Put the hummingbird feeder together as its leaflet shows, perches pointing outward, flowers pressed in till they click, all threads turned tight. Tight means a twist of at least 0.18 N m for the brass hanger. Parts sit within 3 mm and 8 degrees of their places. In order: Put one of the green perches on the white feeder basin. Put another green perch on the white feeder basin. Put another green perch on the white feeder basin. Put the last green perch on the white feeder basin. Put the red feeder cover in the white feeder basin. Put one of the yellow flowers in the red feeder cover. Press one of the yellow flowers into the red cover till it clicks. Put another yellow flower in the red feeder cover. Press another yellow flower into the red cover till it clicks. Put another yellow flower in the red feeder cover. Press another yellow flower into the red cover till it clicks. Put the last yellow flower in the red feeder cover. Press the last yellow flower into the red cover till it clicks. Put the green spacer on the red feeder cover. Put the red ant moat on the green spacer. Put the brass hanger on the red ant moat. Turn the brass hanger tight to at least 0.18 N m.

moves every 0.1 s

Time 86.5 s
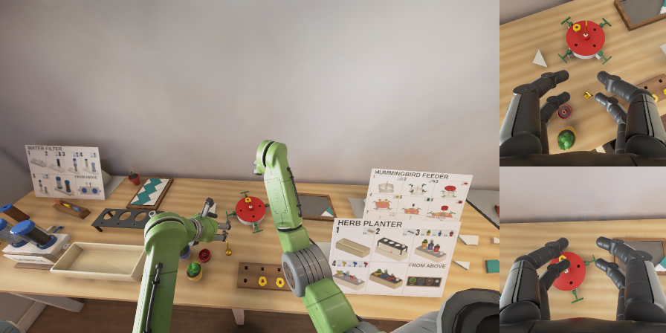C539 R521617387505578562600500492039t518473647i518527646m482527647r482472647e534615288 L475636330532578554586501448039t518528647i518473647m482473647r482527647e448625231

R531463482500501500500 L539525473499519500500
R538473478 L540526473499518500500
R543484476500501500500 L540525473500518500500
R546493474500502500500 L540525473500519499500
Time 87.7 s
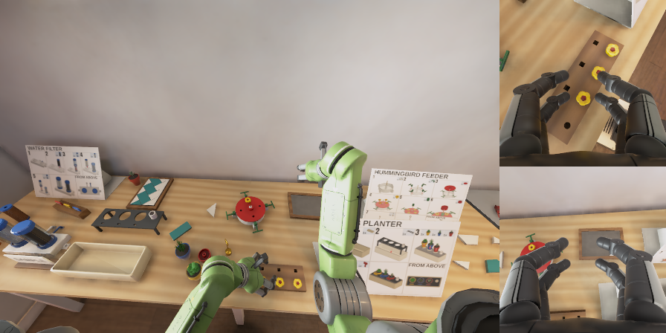C539 R559607365507577564599500488039t518473647i518527646m482527647r482472647e550616274 L514669303556579527543500410039t518528647i518473647m482473647r482527647e437632223

hold
L500500499
hold
L500501498
L500505498
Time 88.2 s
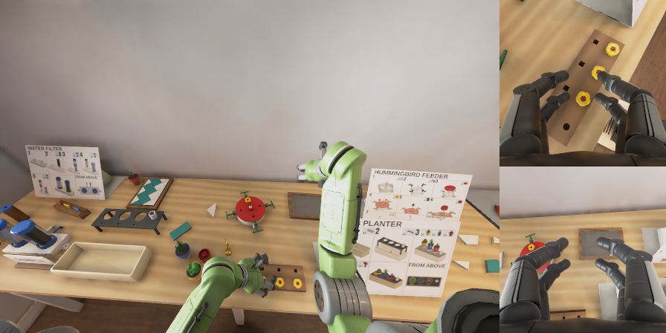C539 R559607365507577564599500488039t518473647i518527646m482527647r482472647e550616274 L514670303556578527543500410039t518528647i518473647m482473647r482527647e437632223

L499511497
L499516497
L500517497
L500515498
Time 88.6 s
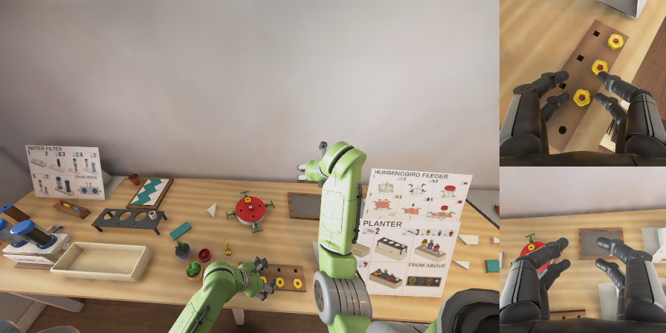C539 R559607365507577564599500488039t518473647i518527646m482527647r482472647e550616274 L514676302556579527543500410039t518528647i518473647m482473647r482527647e436633222

L500512499500500500500
hold
L500502499
hold
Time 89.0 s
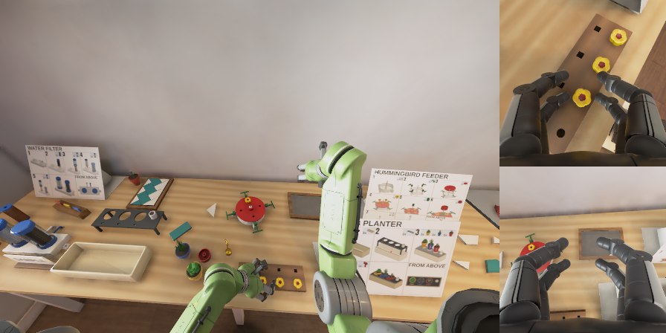C539 R559607365507577564599500488039t518473647i518527646m482527647r482472647e550616274 L514679302556579527543500410039t518528647i518473647m482473647r482527647e436634222

hold
Lm500509500r500490500
Lm500508501r500492501
Lm500509501r500491501
Lm500509500r500490500
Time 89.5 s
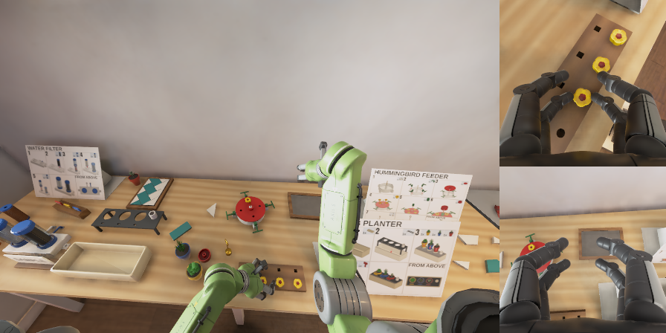C539 R559607365507577564599500488039t518473647i518527646m482527647r482472647e550616274 L514679302556579527543500410039t518528647i518473647m482479648r482521648e436634222

Lm500510499r500489499
Lm500512498r500488498
Lr500489497
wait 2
L500493500
